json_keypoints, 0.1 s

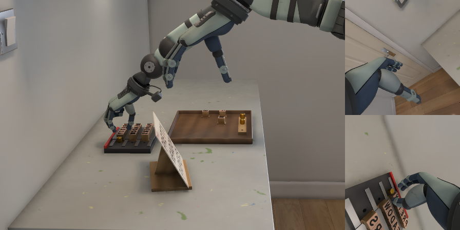R 665 -416 61, 1 -22 -98, 100 8 -1, 29, tips 12 19 105, 20 60 105, 6 60 105, -8 34 55. L 521 213 329, 0 0 -100, -100 0 0, 81, tips 13 10 103, 18 -89 104, 3 -89 105, -11 -90 102. Base. Camera 642 1163 540, -8 -96 -28, -100 9 -4
{"right": {"points": [663.2, -389.9, 177.6, 640.1, -418.3, 60.8, 689.0, -414.5, 60.5], "thumb": [12.3, 18.6, 104.5], "index": [19.6, 60.2, 105.2], "middle": [5.6, 60.3, 105.4], "ring": [-8.3, 33.7, 55.3]}, "left": {"points": [520.8, 212.7, 448.7, 470.3, 212.7, 328.7, 570.9, 212.7, 328.6], "thumb": [12.6, 10.3, 103.3], "index": [17.7, -89.0, 104.3], "middle": [3.4, -89.5, 105.3], "ring": [-10.6, -90.1, 102.1]}, "base": [0.0, 0.0, 0.000]}

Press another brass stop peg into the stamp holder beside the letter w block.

{"right": {"points": [628.4, -398.9, 181.8, 604.7, -427.3, 65.0, 654.2, -423.5, 64.5], "thumb": [12.4, 17.9, 104.6], "index": [19.5, 60.4, 105.2], "middle": [5.6, 60.8, 105.1], "ring": [-8.3, 33.7, 55.4]}, "left": {"points": [520.8, 212.8, 448.6, 470.2, 212.8, 328.7, 570.8, 212.8, 328.5]}, "base": [0.0, 0.1, 0.000]}
